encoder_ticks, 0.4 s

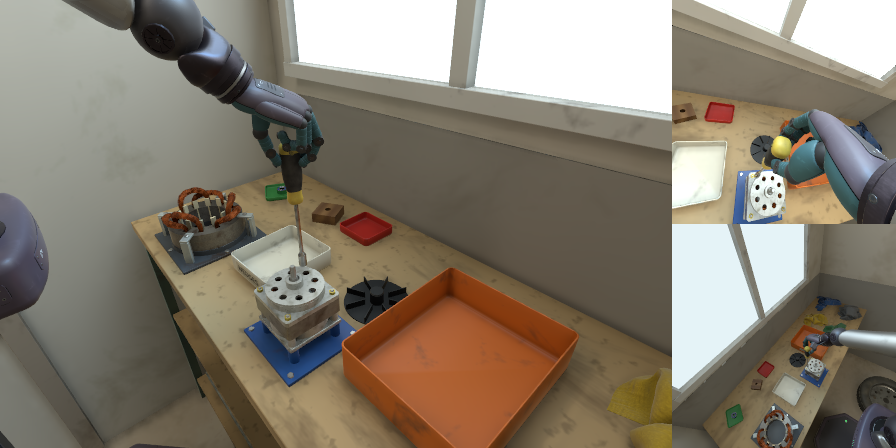R joints 55 13 30 115 20 15 -16, 504 -164 1151, 13 18 -98, 90 -43 4, 25, tips 16 28 124, 23 68 125, 4 66 126, -10 40 66, -22 39 59. Torso joints 797. Base. Camera 221 -652 1360, 51 69 -51, 78 -62 -5
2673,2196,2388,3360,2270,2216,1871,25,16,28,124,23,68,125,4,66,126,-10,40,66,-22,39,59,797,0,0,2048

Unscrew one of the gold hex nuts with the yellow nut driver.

2707,2206,2420,3366,2304,2209,1836,10,20,48,118,21,53,121,4,65,126,-10,40,66,-21,39,59,797,0,0,2048
